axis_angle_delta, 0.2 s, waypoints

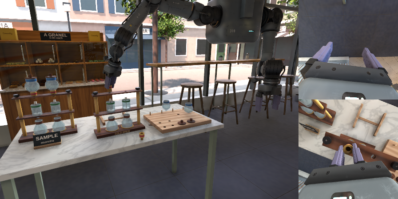R 89 -838 1009, -27 -26 -93, -69 73 0, 28. L 389 -50 903, 0 0 -100, 0 100 0, 94. Base. Camera 1110 -818 1181, -95 20 -25, 21 98 -2

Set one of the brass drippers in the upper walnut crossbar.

right position: 0.1 0.0 -0.7; gripper: 2.2
base: 0.0 0.0 0.0
